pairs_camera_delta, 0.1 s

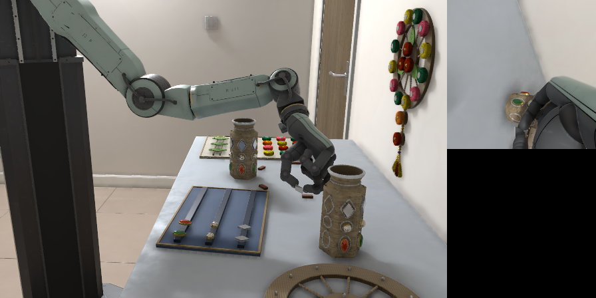R 164 88 900, -42 84 -34, 89 30 -36, 3, tips 22 40 129, 24 70 131, 8 54 76, -14 51 68. Camera 431, 1 -96 -29

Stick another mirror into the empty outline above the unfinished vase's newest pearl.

position x=+19 y=-6 z=-5 rotation rx=-4.5 ry=-6.6 rz=+3.0 grip=-3 thumb thumb_x=+1 thumb_y=+7 thumb_z=-3 index index_x=+1 index_y=-6 index_z=-3 middle middle_x=+0 middle_y=+0 middle_z=+0 ring ring_x=+0 ring_y=-1 ring_z=+0
